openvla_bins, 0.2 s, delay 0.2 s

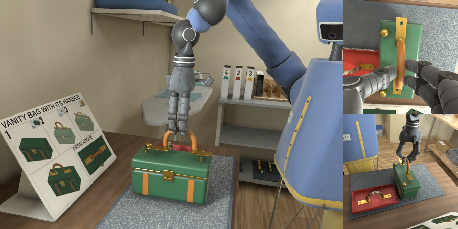R 26 37 838, -4 96 27, -22 25 -94, 10, tips 0 -17 176, 15 15 178, -15 15 178. Camera 496, 5 -96 -27

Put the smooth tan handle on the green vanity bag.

124 129 129 128 128 128 0 128 128 128 128 128 128 128 128 128
